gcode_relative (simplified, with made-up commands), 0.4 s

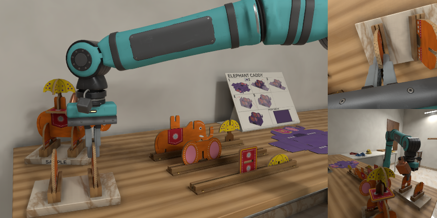R 616 508 111, 0 0 -100, 33 94 0, 6. Camera 19 754 348, 77 -60 -20, -61 -79 2

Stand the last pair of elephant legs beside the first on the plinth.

G91 G1 X0.3 Y-0.3 Z-12.4 A0.0 B0.0 C0.0 S0.0
